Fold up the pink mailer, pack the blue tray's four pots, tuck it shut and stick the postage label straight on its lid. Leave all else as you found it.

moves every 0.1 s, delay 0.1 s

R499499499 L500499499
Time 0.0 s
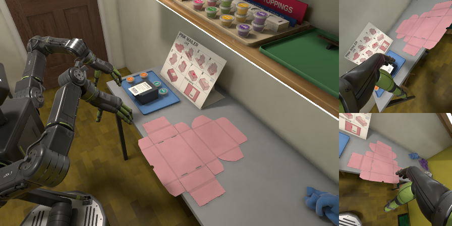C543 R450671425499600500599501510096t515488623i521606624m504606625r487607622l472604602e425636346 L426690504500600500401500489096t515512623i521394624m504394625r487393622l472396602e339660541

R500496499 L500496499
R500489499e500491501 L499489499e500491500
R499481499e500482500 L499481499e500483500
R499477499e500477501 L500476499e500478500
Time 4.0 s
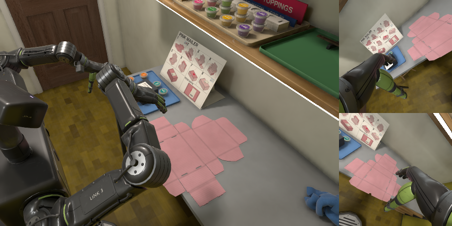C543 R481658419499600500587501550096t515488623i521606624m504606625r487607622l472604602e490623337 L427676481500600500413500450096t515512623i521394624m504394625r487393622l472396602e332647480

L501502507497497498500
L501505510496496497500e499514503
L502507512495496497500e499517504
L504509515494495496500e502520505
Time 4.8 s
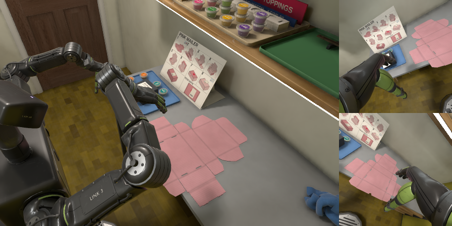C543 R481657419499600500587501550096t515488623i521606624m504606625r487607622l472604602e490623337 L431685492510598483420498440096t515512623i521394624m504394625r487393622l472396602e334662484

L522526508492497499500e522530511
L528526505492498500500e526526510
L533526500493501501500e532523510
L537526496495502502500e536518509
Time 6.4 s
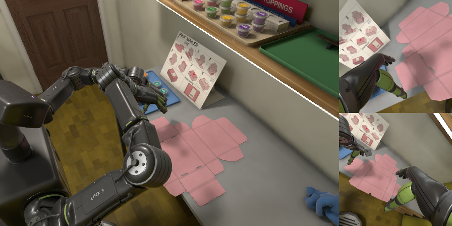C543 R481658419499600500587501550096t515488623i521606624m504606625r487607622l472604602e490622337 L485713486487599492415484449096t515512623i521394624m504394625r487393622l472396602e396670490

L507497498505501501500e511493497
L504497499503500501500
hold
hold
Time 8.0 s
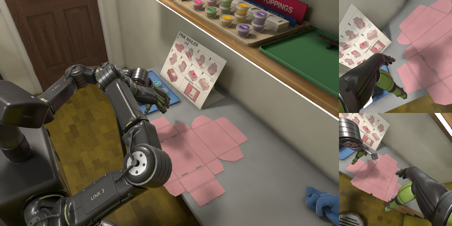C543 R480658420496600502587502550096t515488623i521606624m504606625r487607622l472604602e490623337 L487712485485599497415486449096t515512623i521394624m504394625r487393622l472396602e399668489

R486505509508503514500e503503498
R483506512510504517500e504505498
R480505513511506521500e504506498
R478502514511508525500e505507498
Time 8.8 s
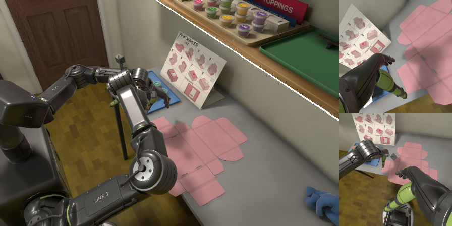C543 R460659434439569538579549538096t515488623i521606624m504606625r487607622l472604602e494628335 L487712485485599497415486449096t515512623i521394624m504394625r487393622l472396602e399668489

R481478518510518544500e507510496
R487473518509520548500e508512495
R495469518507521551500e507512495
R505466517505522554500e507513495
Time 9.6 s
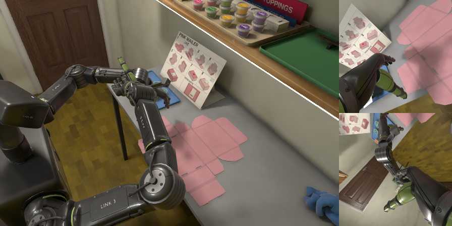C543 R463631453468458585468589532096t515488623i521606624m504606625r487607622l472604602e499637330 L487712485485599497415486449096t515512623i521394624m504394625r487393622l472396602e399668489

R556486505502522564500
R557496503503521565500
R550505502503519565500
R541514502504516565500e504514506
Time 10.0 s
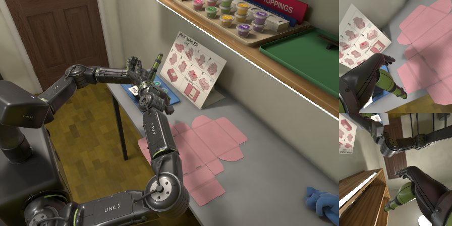C543 R488626455534457584422538551096t515488623i521606624m504606625r487607622l472604602e501642329 L487712485485599497415486449096t515512623i521394624m504394625r487393622l472396602e399668489

R537522502505516564500
R541531497504519562500
R552541487502523558500
R561550475500527551500
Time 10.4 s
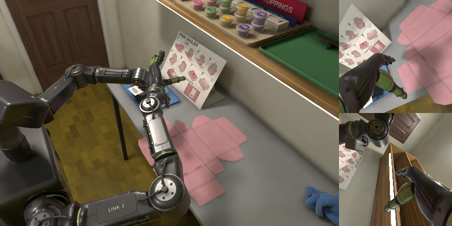C543 R508639455574510567441461571096t515488623i521606624m504606625r487607622l472604602e503648332 L487712485485599497415486449096t515512623i521394624m504394625r487393622l472396602e399668489

R563557463498529546500
R557561455496529541500
R547561451495528538500
R534559451494526535500
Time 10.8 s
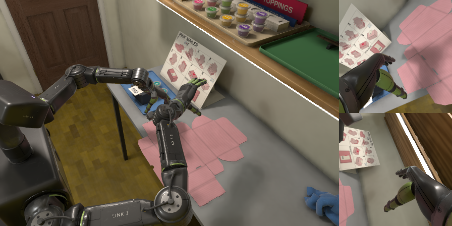C543 R534666440568565533513445582096t515488623i521606624m504606625r487607622l472604602e505656328 L487712485485599497415486449096t515512623i521394624m504394625r487393622l472396602e399668489

R522555452493523531500
R513550454493521529500
R506544458493519526500
R500537463493516523500
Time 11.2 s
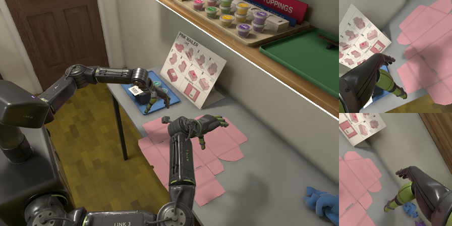C543 R544693417535594506564472572096t515488623i521606624m504606625r487607622l472604602e506663321 L487712485485599497415486449096t515512623i521394624m504394625r487393622l472396602e398668489

R497531467494513520500
R495525472495511517500
R495519476495509514500
R495514482496507511500
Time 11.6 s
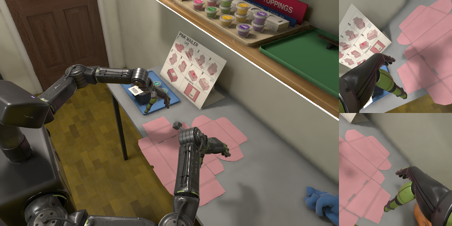C543 R541708401501600492583504556096t515488623i521606624m504606625r487607622l472604602e506668316 L487712485485599497415486449096t515512623i521394624m504394625r487393622l472396602e398668489

R495508488497505507500
R497503493498502504500
hold
R499500499500500500500
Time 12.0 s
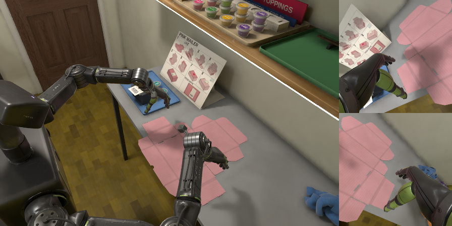C543 R539712396491599488585514551096t515488623i521606624m504606625r487607622l472604602e506669315 L487712485485599497415486449096t515512623i521394624m504394625r487393622l472396602e398668489

hold
hold
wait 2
R499498499
R499497499
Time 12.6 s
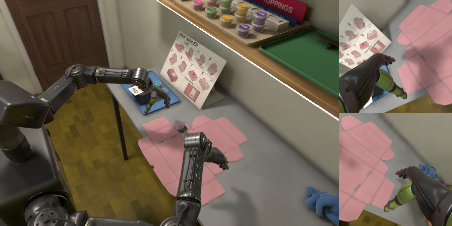C543 R539712396491599488585514551096t515488623i521606624m504606625r487607622l472604602e506669315 L487712485485599497415486449096t515512623i521394624m504394625r487393622l472396602e398668489

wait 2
R499499499
hold
R502511501 L503511501
R509532505e500512507 L509531504
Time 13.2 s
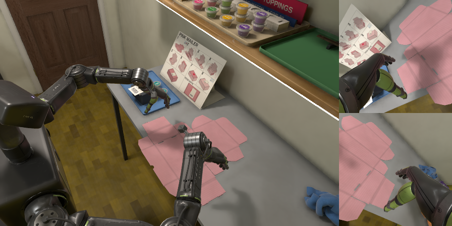C543 R539712396491599488585514551096t515488623i521606624m504606625r487607622l472604602e506669315 L487712485485599497415486449096t515512623i521394624m504394625r487393622l472396602e398668489

R514547508e500517512 L513547507500501500500
R515550508500501500500 L515551508
R510539506 L511538506
R503517502 L504516502
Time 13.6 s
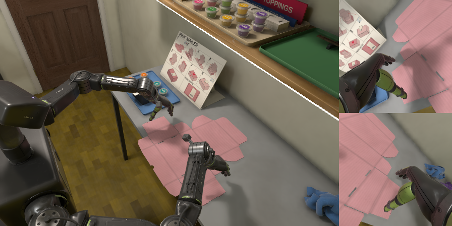C543 R545732399490599488585515550096t515488623i521606624m504606625r487607622l472604602e506678320 L493732488484599497415485450096t515512623i521394624m504394625r487393622l472396602e404678487

L499502499
hold
hold
R499504500 L499503500
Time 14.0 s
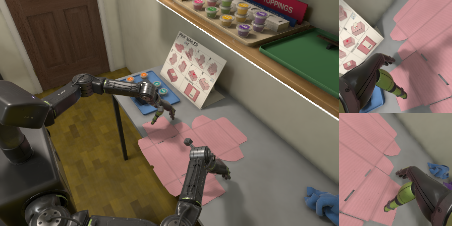C543 R545734400491599488585514550096t515488623i521606624m504606625r487607622l472604602e506678320 L493734489485599497414486450096t515512623i521394624m504394625r487393622l472396602e403678487

R497508500 L498507499
R496509499 L497509499
R496508498 L496508499
R496508498 L496508499
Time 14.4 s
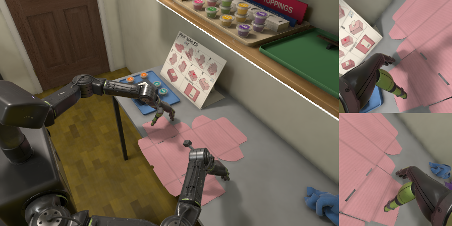C543 R545737400490599488585514550096t515488623i521606624m504606625r487607622l472604602e506679320 L493737489485599497414486450096t515512623i521394624m504394625r487393622l472396602e403679487

R496508498 L497508499e498501500
R497505499 L498506499
R499502499
L498505499499500501500
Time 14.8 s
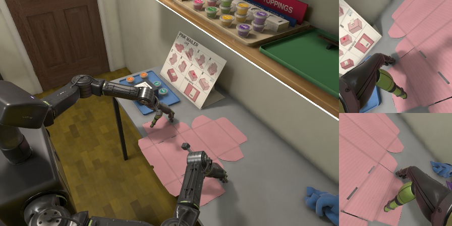C543 R543740399491599489586514550096t515488623i521606624m504607625r487607622l472604602e505681319 L492739488487599498414488450096t515512623i521394624m504394625r487393622l472396602e402680487

hold
hold
R497502494 L495502495
R493502488 L491500490m501499501
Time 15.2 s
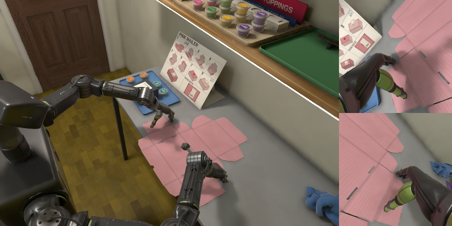C543 R543740399491599489586513550096t515488623i521606624m504607625r487607622l472604602e505681318 L492739488487599498414488450096t515512623i521394624m503393625r487393622l472396602e401680487

R486501485m500497501 L485500487
R480501484 L479500486m502504502
R477501485m499495501 L476500486
R476501486m499495501 L476500486500500501500m500505501
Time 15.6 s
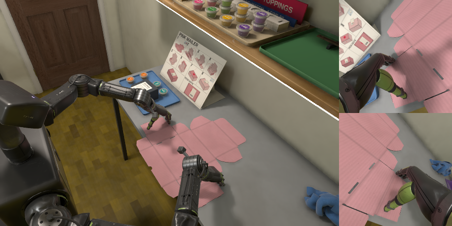C543 R539740394492599489586513550096t515488623i521606624m504609625r487607622l472604602e505681312 L487739484487599498414488450096t515512623i521394624m504390625r487393622l472396602e397680489

R477502486 L477501487
R479501487m500496501e498498486 L479499489m500504500
R489495492e500494494 L490491496
R502489498 L501483500m500502500
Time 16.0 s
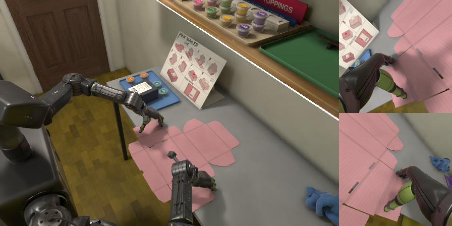C543 R529740388492599489586513550096t515488623i521606624m503606625r487607622l472604602e504681305 L476739478486599498414487450096t515512623i521394624m505395626r487393622l472396602e390679491

R510486502500498501500m501500500 L503484486500502499500m499499500e504493500
R512486502502496499500m501502500 L498491466501504496500m499498500e502497500
R513490501505491497500m500503500 L493497456501505495500e503502499
R516495499507485496500 L491501453501505495500
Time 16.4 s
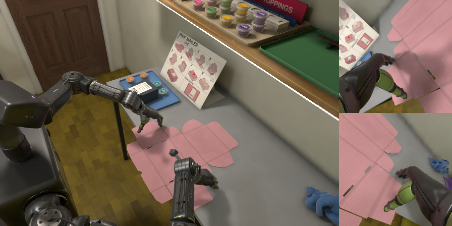C543 R532736389492599489584513553096t515488623i521606624m504604626r487607622l472604602e504679305 L477734472489599499412490453096t515512623i521394624m504395626r487393622l472396602e391678491

R518498499508483496500 L492502452501505495500
R518499500509482496500 L493502452501505495500
R518500500509482496500 L493502453501505495500
R519500500508483496500 L492502452501505495500
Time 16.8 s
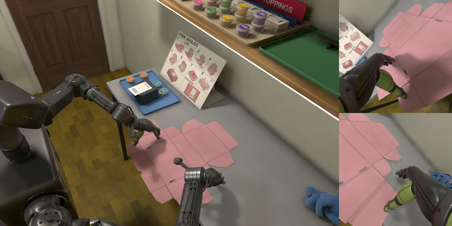C543 R541735390499600501566500575096t515488623i521606624m504606626r487607622l472604602e502680298 L474735448498600501408499461096t515512623i521394624m504394626r487393622l472396602e396683489

R519499500508483495500 L491502453501505495500e523508489
R519499500509482495500 L491502453501505495500e525510487
R519500499508482496500 L492502453501505495500e527514484
R519500500508483495500 L492503453501505495500e529516480
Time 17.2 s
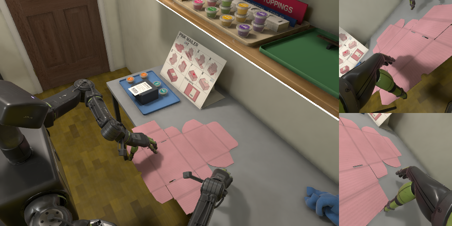C543 R549735391502599513546488588096t515488623i521606624m504606626r487607622l472604602e502682297 L471736430505600503406506467096t515512623i521394624m504394626r487393622l472396602e404686485

R519500500508483495500 L492502453501505495500e531515477
R519500500508482495500 L491502452501506495500
R518500501508482496500 L491502453501506495500
R516501501508483496500 L492501457501505495500
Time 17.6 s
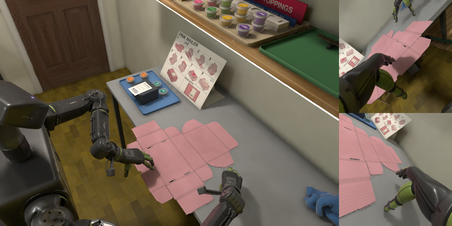C543 R559735391503596528517472594096t515488623i521606624m504606626r487607622l472604602e502690306 L468737406514599504404514476096t515512623i521394624m504394626r487393622l472396602e421695471

R509500501505490497500 L495500474
L497500492
hold
hold
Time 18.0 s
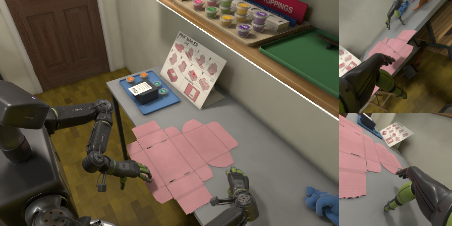C543 R563736392501594535505465594096t515488623i521606624m504606626r487607622l472604602e502692312 L467738397517598504404518479096t515512623i521394624m504394626r487393622l472396602e425698465

L499499500
hold
Lt505497501i500498499m500499499
Lt533476502i501491496m500491498r500497499
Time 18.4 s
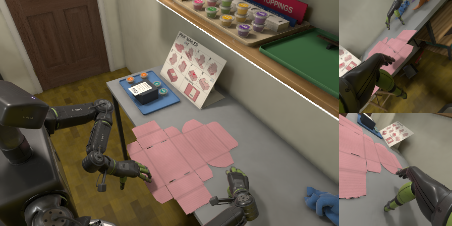C543 R563735392501594534505466594096t515488623i521606624m504606626r487607622l472604602e502692312 L467738397517598504404518479096t516511623i521394624m504394626r487393622l472396602e425698465

Lt556446489i503475486m500481496r499488496l498496497
Lt551421469i505466476m500467487r497476488l494493495
Lt514414454i505473478m501468484r496473484l491487489
Lt485438463i503486486m501476484r497482487l491485486
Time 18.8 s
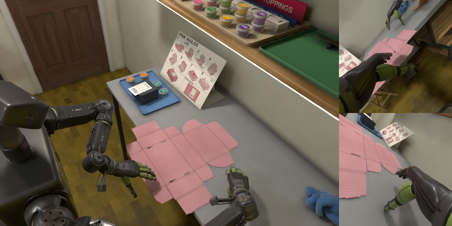C543 R563735392501594534505466594096t515488623i521606624m504606626r487607622l472604602e502692312 L467738397517598504404518479064t579445603i525367608m504365617r485374613l468393600e425698465

Lm500488489r498490492l494489489
Lt489490494m500494494r499492492
Lt494496498i500496495l498496496
Rt505503501i500502499 Lt495497500l498495494
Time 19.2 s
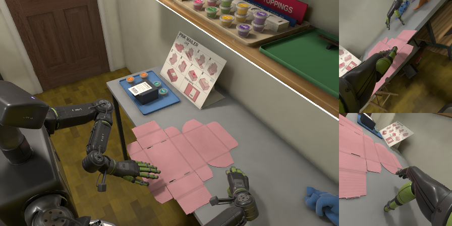C543 R563735392501594534505466594096t515488623i521606624m504606626r487607622l472604602e502692312 L467738397517598504404518479030t560399575i526360601m504347602r483357600l461382591e425698466

Rt533524502i501509496m500508498r500503499 Ll499496495
Rt556554489i503525486m500519495r499512496l498504497 Lt498499500
Rt551579469i505534476m500532488r497524488l494507495 Lt500499499
Rt514586454i505527478m501531485r496527484l491513489
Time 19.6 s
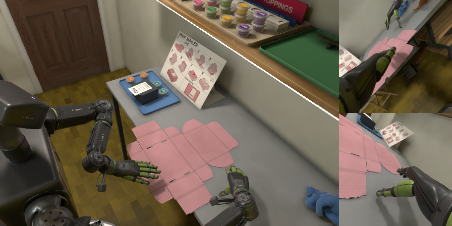C543 R563735392501594534505466594082t563525620i523623616m504621622r487616619l471606602e502692312 L467738397517598504404518479029t555396575i526359600m504346602r483355598l461380588e425698466

Rt485562463i503514486m501522486r497518487l491515486
Rm500510491r498510492l494511490 Lt501500500
Rm500507492r499508492l497506493
Rt493504499i500504495m500505495
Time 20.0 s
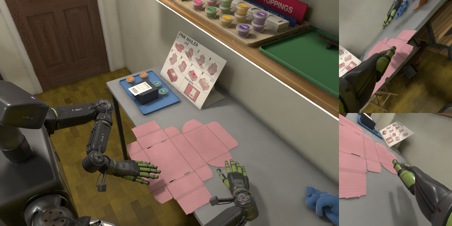C543 R563735392501594534505466594029t561600576i526640602m504649606r483640603l462619590e502692312 L467738397517598504404518479029t557397574i526359600m504346602r483355598l461380589e425698466

R499503501l499502497 L494505498500500499500t497499500
R498510501l499503497 L486516494500501498500t496498500e498510495
R498515500t499501499 L481523491500501498500t497499500m500500499e497515493
R499517500 L481524491501500498500t501500500e496519491
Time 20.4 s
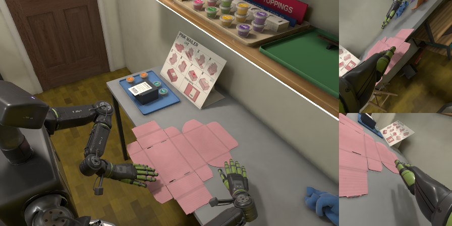C543 R563739392501594534505466594029t556603576i526641600m504654602r483645598l460623585e502693313 L463742395519598504404519480028t554396574i526359600m504346602r483355598l461380589e425700465

R498516501t500501499 L486521493501500498500m500500499e496515493
R498515501 L493516497e497508497
R499511500 L498512500t501500500
R498509501 L499511500m500500501
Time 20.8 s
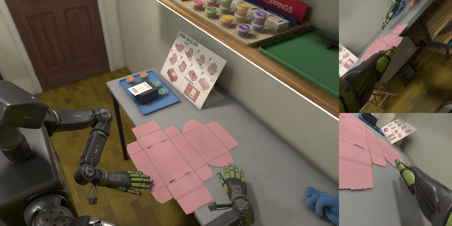C543 R563746392501594534505466594028t556604575i526641600m504654602r483645598l460623585e501696315 L459751393521598505404521480028t556396574i526359600m504347601r483355598l461380589e423706462

R499509501t501500500 L499511500
R499509501 L499511500t501500500
R498509501t499500500 L499511501t499500500i501497496m500501500
R498508502t497501500 L499512501m500500499
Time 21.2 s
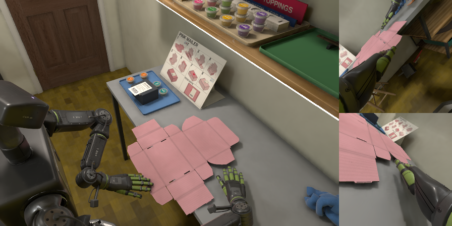C543 R563751393501594534505466594029t557603575i526641600m504654602r483645598l460623585e500698319 L459757393521598505404521480029t558397574i526359600m504346601r483355598l461380588e421709461

R499506501 L499509500t497499500i501497497m500501501
Rt499501500 Lt500499500
Lt499500500i500499498
Rt501500500 Lt502501500m500502503
